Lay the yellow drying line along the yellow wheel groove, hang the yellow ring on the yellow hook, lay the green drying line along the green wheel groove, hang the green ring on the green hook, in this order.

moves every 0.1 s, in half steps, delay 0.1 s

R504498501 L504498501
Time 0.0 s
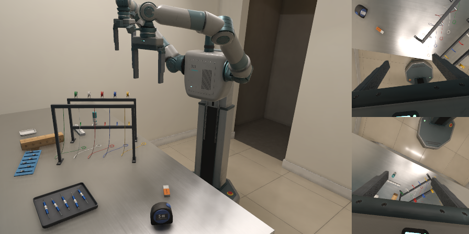C520 R424536630500600500581500441128e431480714 L470554515500600500419500559128e549501544

R503494500 L504494501
R503482500e497484494 L504482501e493490501
R503464500e499466493 L504466501e494472500
R504446501e499450493 L504448501e493456501
R506432503e502442493 L504434501e490450504
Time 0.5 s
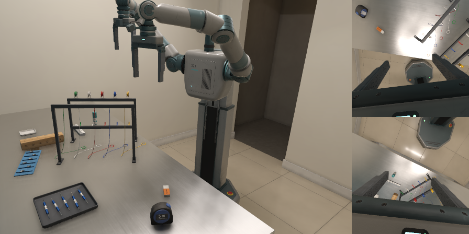C520 R424534630500600500581500441128e431479714 L470552515500600500419500559128e549499544

R504434501e502442493 L504434501e490450504
R504436501e500442492 L504436501e489450503
R503444500e497444491 L503444500e492450500
R503444500e496444493 L503444500e494450500
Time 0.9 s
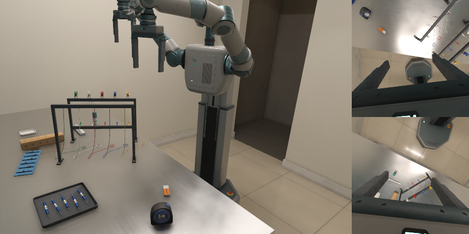C520 R424524630500600500581500441128e431469714 L470542515500600500419500559128e549490545

R503442500e497444494 L503442500e494448500
R504440501e499442493 L504440501e494448500
R504442501e497444494 L506442500e494448500
R506452500e494446494 L504454501e497452497
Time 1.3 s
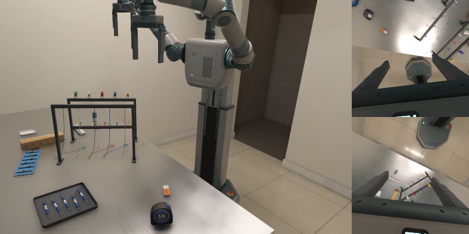C520 R424515630500600500581500441128e431460714 L469532515500600500419500559128e549481545

R506470500e494462494 L504470501e496466496
hold
hold
R503496500
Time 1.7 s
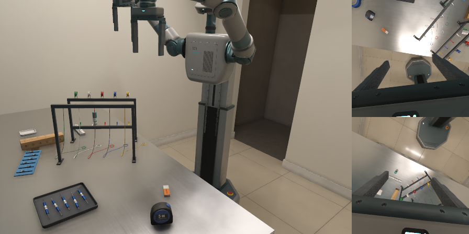C520 R425509630500600500581500441128e431453714 L470527515500600500419500559128e549474544

hold
hold
hold
B500501500
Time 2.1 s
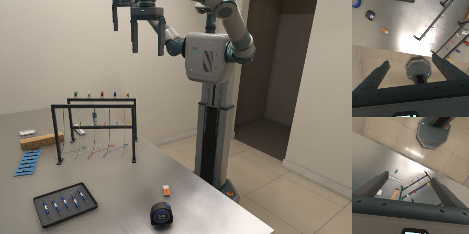C520 R424509630500600500581500441128e431453714 L469527515500600500419500559128e549473544

B503505501
B507513501
L507500496 B512522502
B516530503
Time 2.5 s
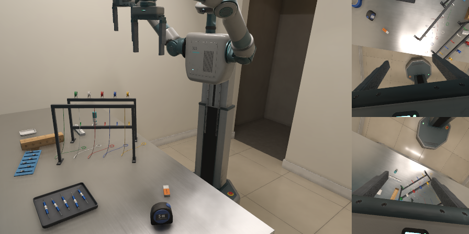C520 R425509629500600500581500441128e432453711 L470526515500600500419500559128e550473542

B520537504
B524545505
B527551505
B529556506
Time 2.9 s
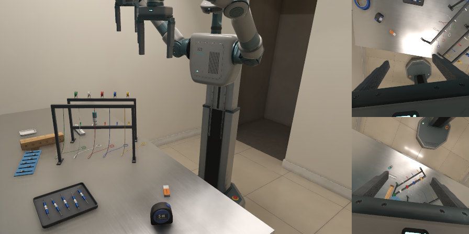C520 R433509611500600500582500442128e439452695 L480527497500600500418500558128e559474526

B531559506
B533563507
B534565507
B535566507
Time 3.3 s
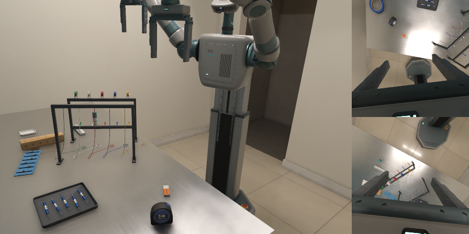C520 R446509585500600500583500444128e450453669 L495526472500600500417500556128e574474503

B535565507
B534564507
R501498504 B532561507
B530558506
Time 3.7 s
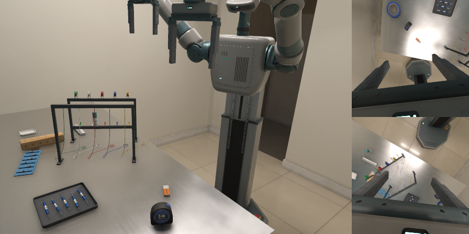C520 R460509558500600500584500445128e463453640 L510527446500600500416500555128e590473476

B528553505
B525547505
B521540505
B517532504
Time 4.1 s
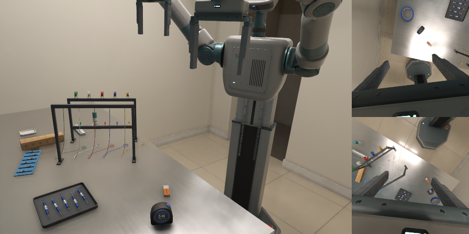C520 R475508531500600500585500447128e475453617 L527527420500600500415500553128e605473454

B513524502
B509516501
B504508501
hold
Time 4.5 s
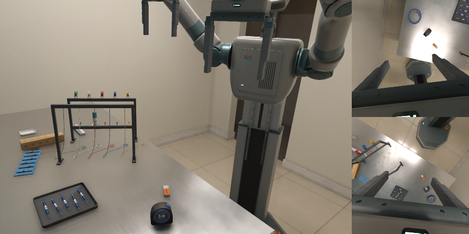C520 R481508519500600500585500447128e481453605 L535527409500600500415500553128e612473444

hold
hold
hold
hold
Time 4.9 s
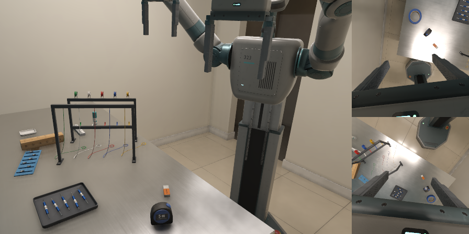C520 R481509520500600500585500447128e481453604 L535526409500600500415500553128e612473443

hold
hold
hold
hold
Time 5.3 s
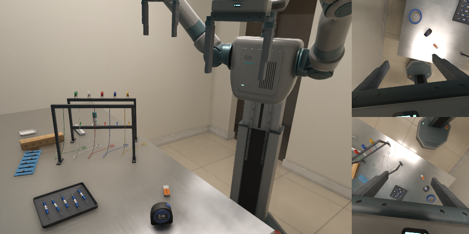C520 R481509519500600500585500447128e481453604 L535527408500600500415500552128e612474443

hold
hold
hold
hold
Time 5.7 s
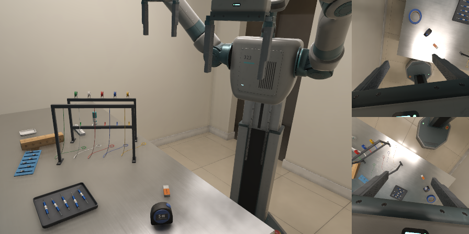C520 R481509520500600500585500447128e481453604 L535526409500600500415500552128e612473443

E488499
E463497
E428493
E395490
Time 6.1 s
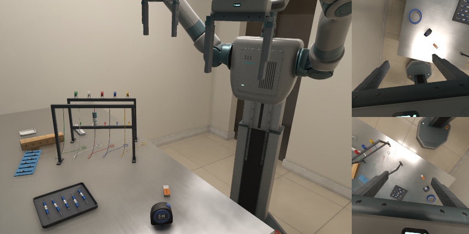C520 R481509519500600500585500447128e481453604 L535527409500600500415500552128e612473443

E369488
E356487
E356487
E370488
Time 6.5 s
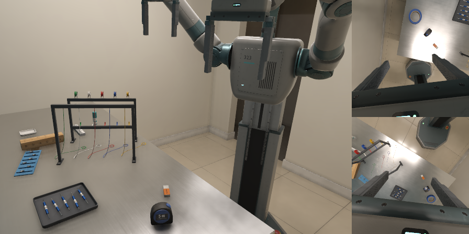C520 R481509519500600500585500447128e481453604 L535526409500600500415500552128e612473443

E397490
E433494
L504498502
hold
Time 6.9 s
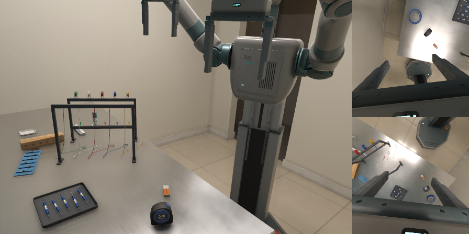C520 R481509519500600500585500447128e481453604 L535526409500600500415500552128e612473443

hold
hold
hold
hold
R500512510500512500460
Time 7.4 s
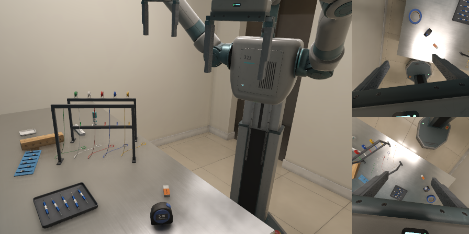C520 R481509519500600500585500447128e481453604 L535526409500600500415500552128e612473443

R495528517500526500460
R488546526500538500460
R485554533500546500460
R483558533500550500460
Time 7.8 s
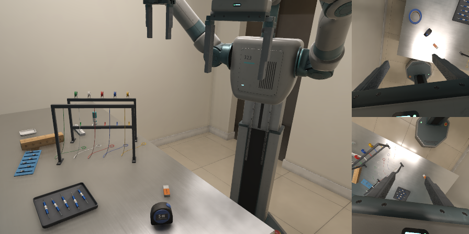C520 R480512521500600500579500438086e480454606 L535526409500600500415500552128e612473443

R484558535500552500487
R483560533500552500500
R485560533500552500500
R483560533500552502500
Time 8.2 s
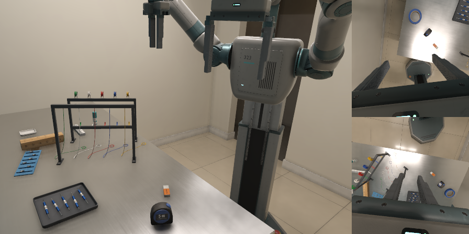C520 R477522527501600500558500419042e479457612 L535526409500600500415500552128e612473443

R483560533500550502500
R484560535500550502500
R484560535500550500500e499510520
R484558535500552500500
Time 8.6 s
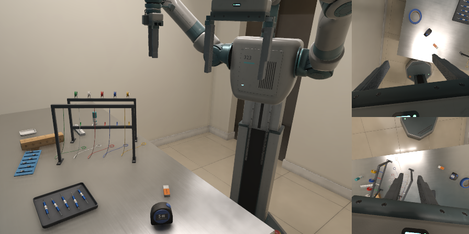C520 R473533532500600500532500405042e478459617 L535526409500600500415500552128e612473443

R483558533500552500500
R483558533500552500500
R483560533500552500500
R484560535500552500500
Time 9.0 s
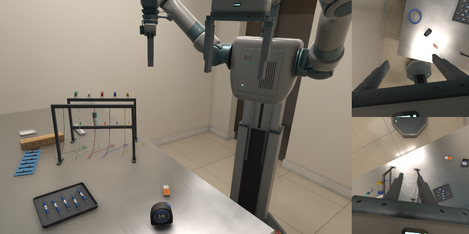C520 R470543538501600500503500400042e479461622 L535526409500600500415500552128e612474443

R484560535500552502500
R484558535500550502500
R483558533500550502500e501502504
R483560533500550500500
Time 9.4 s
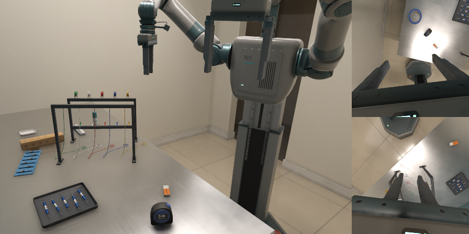C520 R467553543500600500474500403042e479463625 L535526409500600500415500552128e612474443

R483560533500552500500
R483560533500552500500
R485560531500552500500
R487560529500552502500e495496485
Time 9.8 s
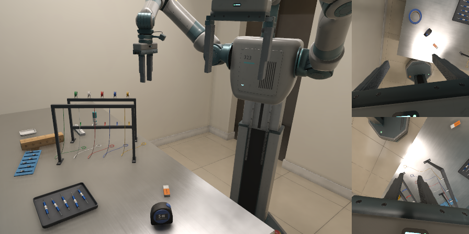C520 R464563548501600500447500415042e479464627 L535526409500600500415500552128e612474443

R488560524502550502500e492494479
R490562522502550502500e491494473
R491562520500550500500e487498470
R493564517500552500500e484500468
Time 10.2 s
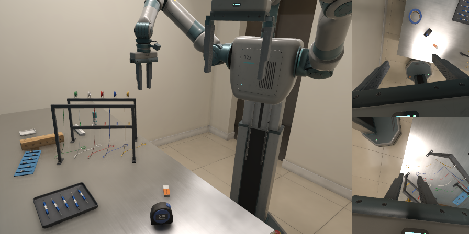C520 R461574553500600500425501434042e478464625 L535526409500600500415500552128e612473443

R494566515500552500500
R498568512500552502500
R499570508500552502500
R501570506500552502500
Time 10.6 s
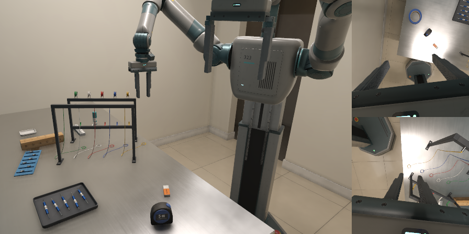C520 R459585555501600501409501459042e475464619 L535526409500600500415500552128e612473443

R503570504500552500500
R502570502498550500500
R502570502498550500500e470516432
R502570502498550502500e469518426
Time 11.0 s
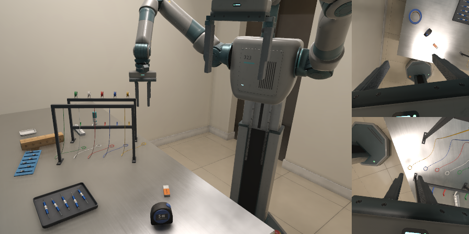C520 R459597556501600501401501487042e471465611 L535526409500600500415500552128e612473443

R504572501500550502500e464532441
R504582499500536500500e451560462
R504596501e442580467
R502616502e434598460
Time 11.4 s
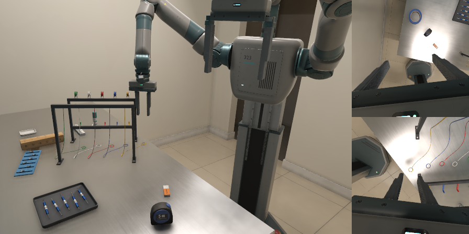C520 R459609556500600501401500514042e465470601 L535527409500600500415500552128e612474443

R503632506
R501636508
R500630514498500502500e444630495
R501604516e459608509
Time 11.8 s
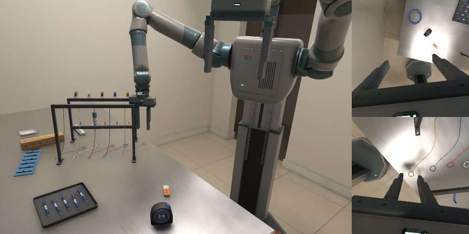C520 R459630556501600501401501517042e454487595 L535526409500600500415500552128e612473443

R503576516e473582509
R502542510
R503518506
hold
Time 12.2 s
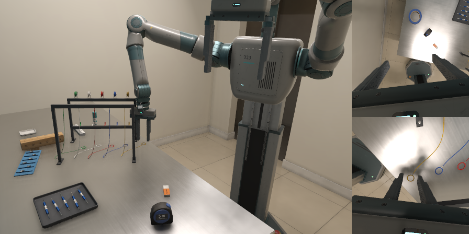C520 R459645558501600501401500517042e449502597 L535526409500600500415500552128e612473443

hold
hold
hold
hold
hold
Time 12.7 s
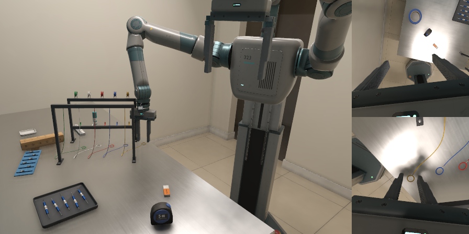C520 R459646559500600500401500517042e449503598 L535526409500600500415500552128e612473443

R504496501
R506494501
hold
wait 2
R501512508
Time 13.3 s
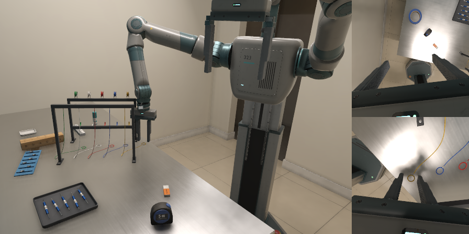C520 R459645559500600500401500517042e449503598 L535526409500600500415500552128e612473443

R498524514
R497534517
R498534514
R501526508
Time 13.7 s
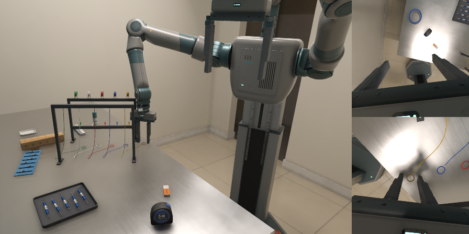C520 R459648560500600500401500517042e448506599 L535526409500600500415500552128e612473443

R503514504
R502506502
hold
hold
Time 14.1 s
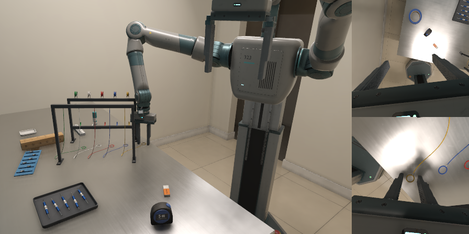C520 R459652561500600500401500517042e448509600 L535526409500600500415500552128e612473443

R502504502500500500478
hold
hold
hold
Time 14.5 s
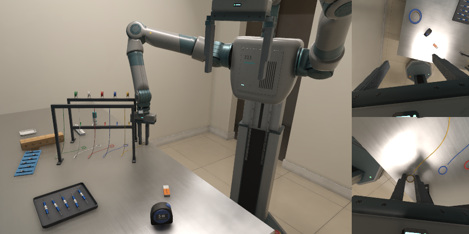C520 R459652561500600500401500517025e448509600 L535526409500600500415500552128e612474443

R502496500
R503480495e503480481
R503464491e507464481
R504452489e509452480
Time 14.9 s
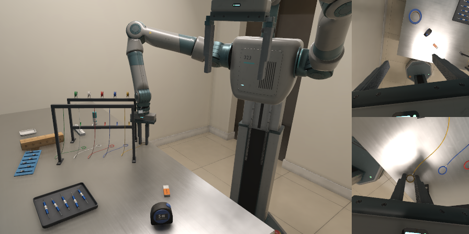C520 R458651560500600500401500517025e448509600 L534527409500600500415500552128e612474443

R505458491e508460485
R505472495e505474483
R504488499
hold
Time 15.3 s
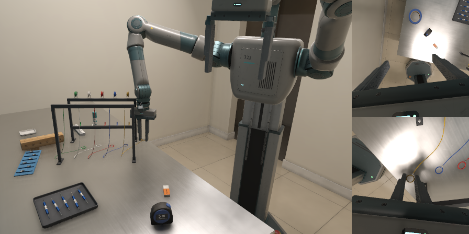C520 R459645559500600500401500517025e449502599 L535526409500600500415500552128e612473443

hold
hold
hold
R503480495
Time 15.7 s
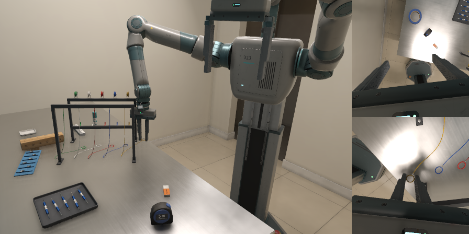C520 R459645559500600500401500517025e449502598 L535526409500600500415500552128e612474443

R505458491
R504424485e523424478
R503396483e536396476
R498372486e552374481
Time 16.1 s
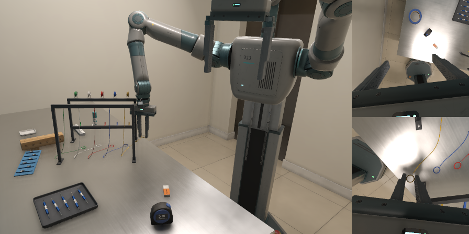C520 R459638557500600500401500517025e451497598 L535526409500600500415500552128e612473443

R493362493e563374504
R486356500500498500500e569386539
R483356507498496500500e570408576
R478356516494492499500e570432612
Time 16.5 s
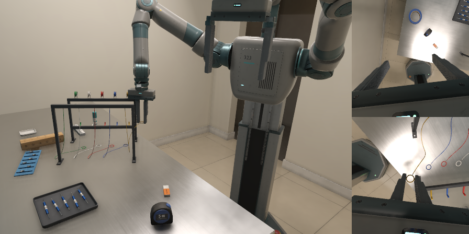C520 R457615556500600499401500516025e460476598 L535527409500600500415500552128e612474443

R475358522489490498500e569454632
R472360527488486498500
R470362527486486498500
R468362530486484500500
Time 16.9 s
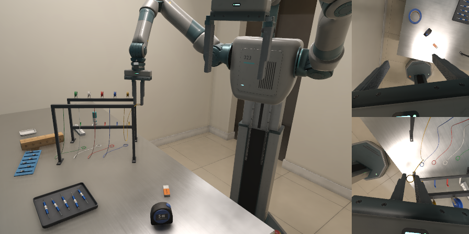C520 R452592559500600493401501511025e473466619 L535526409500600500415500552128e612473443

R468360530486484500500
R469360532486484500500
R467362534486484498500
R467368546486484498500
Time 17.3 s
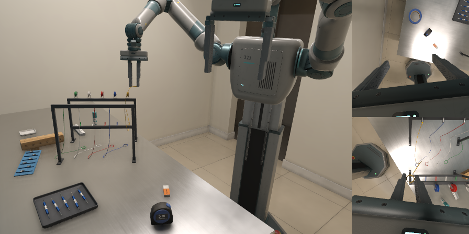C520 R447573563500599485400501503025e485466639 L535526409500600500415500552128e612474443

R468376560484484499500e549522573
R469390582482488499500
R472406598478492500500
R477428615475496498500
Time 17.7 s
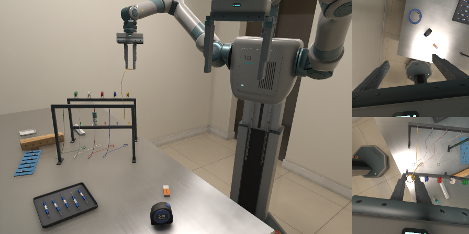C520 R441550574503597474400501494025e495469652 L535527409500600500415500552128e612474443

R481448627475498496500
R482464635477498496500
R484478636477500496500
R486498634477500498500
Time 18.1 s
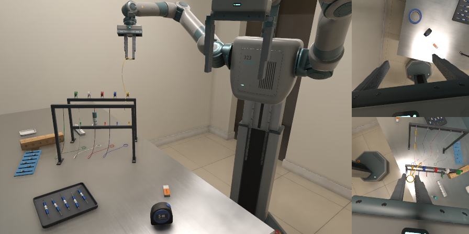C520 R437542594505592460400502492025e505479667 L535526409500600500415500552128e612474443

R488518632477500498500
R492548623479500497500
R495572612481500497500
R498592596485500496500
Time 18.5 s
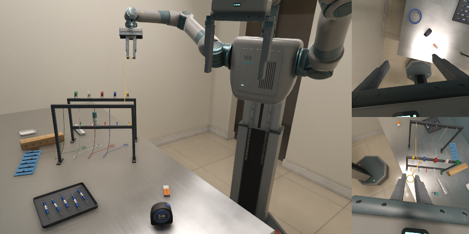C520 R435545615506585448400502492025e512491677 L535526409500600500415500552128e612474443

R499596579488500498500
R502582559491500497500
R503560542494500499500
R504534524
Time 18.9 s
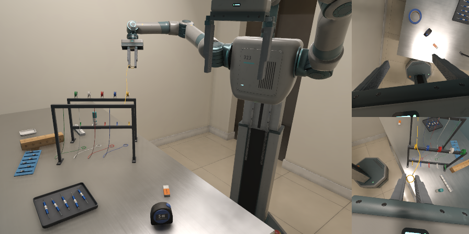C520 R435560628507580441400503492025e514503683 L535526409500600500415500552128e612474443

hold
R503504506
hold
hold
hold
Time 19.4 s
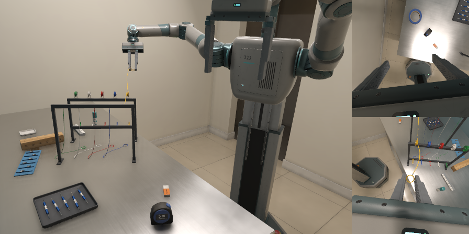C520 R435563630507580440400503492025e514506684 L535527409500600500415500552128e612474443

hold
R504514501
R503532504
R503558508
R502574510
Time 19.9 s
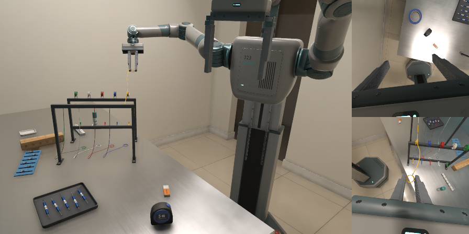C520 R435565630507580440400503492025e514507684 L535526409500600500415500552128e612474443

R502584510
R501588506498502500500
R502598498496502501500
R502608489494502501500
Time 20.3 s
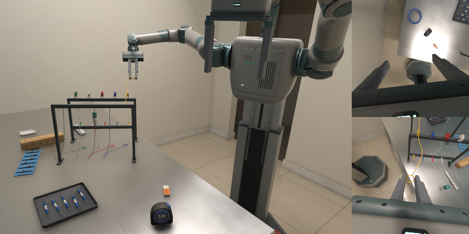C520 R435578631507579440400503492025e513512685 L535526409500600500415500552128e612474443

R503620481494500501500
R504626473492500499500
R503626459488500498500
R504618440486500498500
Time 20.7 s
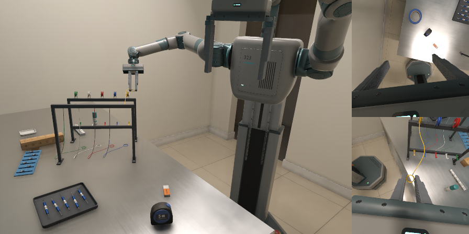C520 R435598629507577436400503492025e511522685 L535526409500600500415500552128e612474443

R505606420482500499500
R506594404482500499500
R508574389480500499500
R506556379482500499500
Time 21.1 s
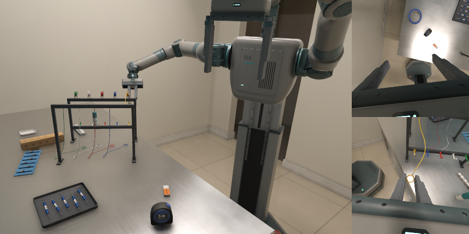C520 R435614619508571430400503492025e505535683 L535526409500600500415500552128e612474443

R505532375484500499500
R504516382486502498500
R503508400
R505506422492502499500
